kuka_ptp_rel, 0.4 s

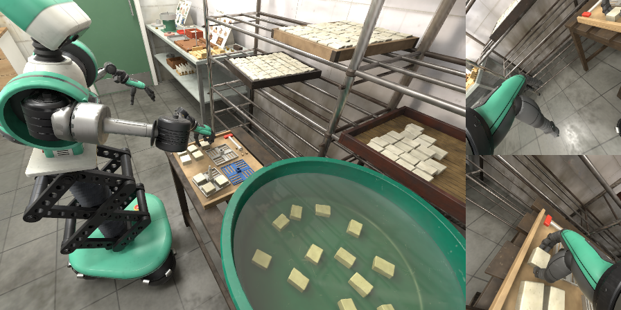R joints 84 19 -107 94 32 -67 93, 517 28 704, 0 0 -100, 100 4 0, 41, tips 15 19 124, 24 75 125, 7 74 125, -10 40 63, -21 39 57. L joints -36 19 51 143 56 -75 -11, 289 404 813, 0 0 -100, -100 0 0, 96, tips 15 12 123, 21 -106 124, 4 -106 125, -13 -107 122, -28 -104 102. Torso joints 194. Base. Camera 271 -834 1390, 32 68 -66, 91 -42 0

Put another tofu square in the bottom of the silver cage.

R: PTP_REL {A1 2.91, A2 3.27, A3 0.45, A4 4.76, A5 2.09, A6 -1.09, A7 -1.05}
R: GRIP(37.4)
L: PTP_REL {A1 -0.02, A2 -0.02, A3 0.06, A4 0.10, A5 0.03, A6 -0.04, A7 0.03}
